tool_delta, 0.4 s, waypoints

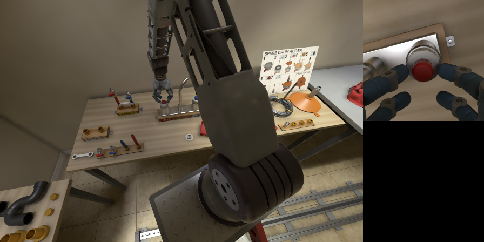R -105 580 591, 1 100 0, -100 1 5, 32, tips 18 -24 146, 18 24 146, -18 23 146, -18 -24 146. Base. Head -28 54. Camera 721, 0 81 59, 100 0 0

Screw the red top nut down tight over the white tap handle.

R508514500500499392501t500500500i500500500m500499500r500500500 B500500500 E500500
